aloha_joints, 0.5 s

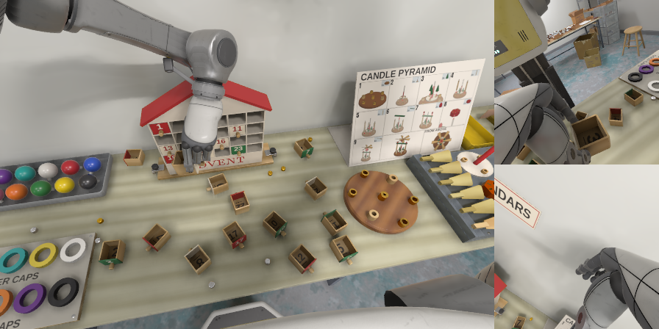R joints 84 76 -31 91 -98 103 -148, 579 -326 580, 0 0 -100, 100 0 0, 104, tips 9 -10 133, 25 112 135, 7 113 135, -11 113 131. L joints 107 26 -118 81 -40 88 46, 491 47 223, 4 22 -97, 98 -19 0, 25, tips 14 -21 134, 16 -77 135, 7 -49 67, -11 -47 60. Torso joints 749. Base. Camera 129 -16 659, 59 -11 -80, -18 -98 0
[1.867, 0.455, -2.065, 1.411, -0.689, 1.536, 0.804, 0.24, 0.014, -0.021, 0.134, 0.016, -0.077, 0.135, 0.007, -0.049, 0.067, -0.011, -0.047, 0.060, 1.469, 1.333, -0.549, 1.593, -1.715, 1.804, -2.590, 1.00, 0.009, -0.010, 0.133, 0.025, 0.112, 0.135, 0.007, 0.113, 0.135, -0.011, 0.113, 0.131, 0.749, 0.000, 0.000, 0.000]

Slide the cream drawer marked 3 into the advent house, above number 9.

[1.937, 0.354, -2.009, 1.406, -0.913, 1.633, 0.432, 0.10, 0.012, -0.036, 0.131, 0.018, -0.063, 0.132, 0.007, -0.049, 0.068, -0.011, -0.046, 0.060, 1.469, 1.332, -0.549, 1.593, -1.716, 1.804, -2.588, 1.00, 0.009, -0.010, 0.133, 0.025, 0.112, 0.135, 0.007, 0.113, 0.135, -0.011, 0.113, 0.131, 0.749, 0.000, 0.000, 0.000]
